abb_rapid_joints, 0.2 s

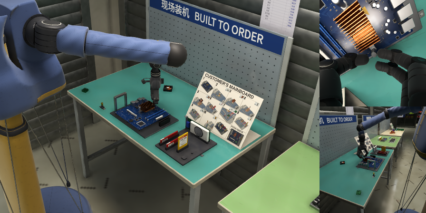R joints 78 49 -102 103 -71 -12 96, 694 -302 56, 0 1 -100, 67 74 1, 15, tips 0 -20 159, 15 18 161, -15 17 160. Torso joints 852. Base. Camera -777 -1670 1309, 62 56 -54, 67 -74 1
MoveAbsJ [78.2,48.5,-102.2,103.2,-70.8,-12.3,95.6], vmax, fine, tool0;
g_MoveTo 14.6;
Set_thumb [0.0,-19.6,159.1];
Set_index [15.2,18.4,160.6];
Set_middle [-15.2,16.6,159.9];
Set_torso [852.2];
Set_base [0.0,0.0,0.0];

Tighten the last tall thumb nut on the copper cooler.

MoveAbsJ [78.2,48.8,-102.1,103.4,-70.4,-12.4,94.2], vmax, fine, tool0;
g_MoveTo 14.3;
Set_thumb [0.0,-19.5,159.1];
Set_index [15.2,18.0,160.8];
Set_middle [-15.2,17.6,160.1];
Set_base [0.1,-0.1,0.0];
